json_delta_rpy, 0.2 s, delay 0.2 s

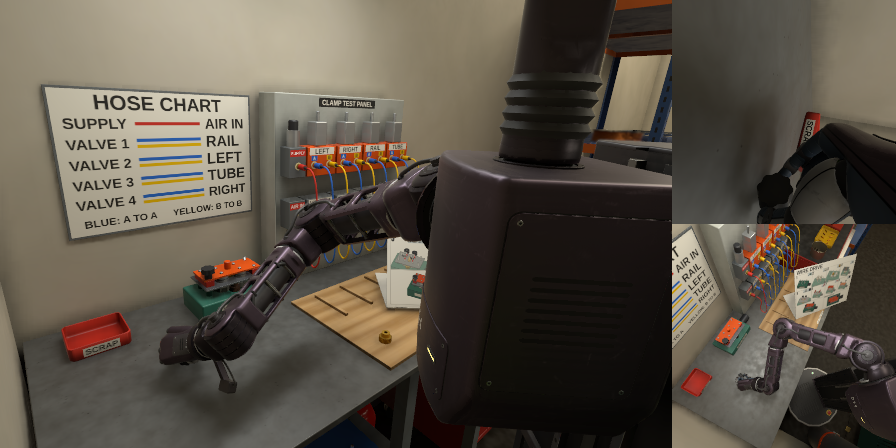R 510 -283 19, 20 -74 -65, 96 27 0, 16, tips 13 19 105, 13 58 105, 5 36 60, -8 33 54, -18 33 49. Base. Camera 203 325 497, 4 -95 -30, -100 -5 4

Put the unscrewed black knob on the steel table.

{"arm": {"position": {"x": -1.8, "y": -0.2, "z": 8.8}, "rotation": {"roll": 10.7, "pitch": -1.2, "yaw": -4.9}, "grip": 0.01, "middle": {"middle_x": 0.0, "middle_y": 0.0, "middle_z": -1.1}, "ring": {"ring_x": 0.1, "ring_y": -0.1, "ring_z": -1.3}}}
